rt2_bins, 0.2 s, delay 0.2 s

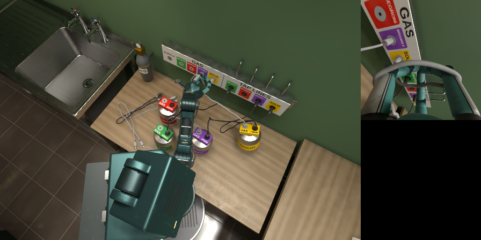R 266 582 393, 63 75 -18, 58 -30 76, 0, tips 0 -11 148, 4 2 145, -9 5 147. Base. Camera 113 -41 1293, 1 41 -91, 100 -8 -2

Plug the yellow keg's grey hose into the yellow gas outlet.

0 128 128 128 128 128 128 242 128 127 130 129 130 130 126 129 130 128 128 128
